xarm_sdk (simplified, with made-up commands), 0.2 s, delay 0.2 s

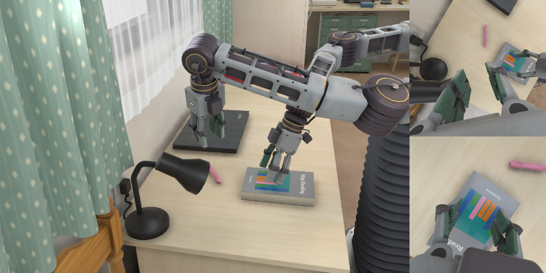R 564 303 71, 33 10 -94, 29 -96 0, 73. L 722 432 249, 4 -28 -96, -67 -72 18, 42. Camera 507 1310 682, 22 -87 -44, -97 -23 -4
right.set_servo_cartesian([564.2, 303.2, 70.7, 180.0, -20.3, 17.1])
right.set_gripper_position(553)
left.set_servo_cartesian([722.4, 431.7, 248.5, 169.3, -12.4, -41.0])
left.set_gripper_position(321)

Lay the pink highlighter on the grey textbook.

right.set_servo_cartesian([557.0, 242.4, 133.9, 180.2, -20.3, 17.0])
right.set_gripper_position(604)
left.set_servo_cartesian([732.1, 356.1, 197.3, 175.2, -4.5, -52.9])
left.set_gripper_position(317)
